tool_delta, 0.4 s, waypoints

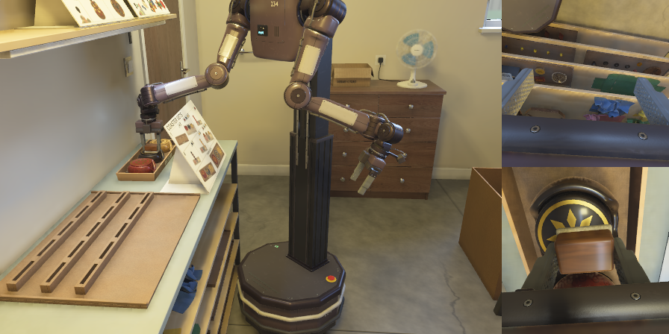R -452 619 1819, -1 100 0, 100 1 -8, 55. L 365 626 1398, -46 89 0, -1 0 -100, 110. Base. Camera 696, -1 37 93, 100 2 0

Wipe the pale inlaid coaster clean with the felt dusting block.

R518482502499500500490 L500499500500500500500 B500500500
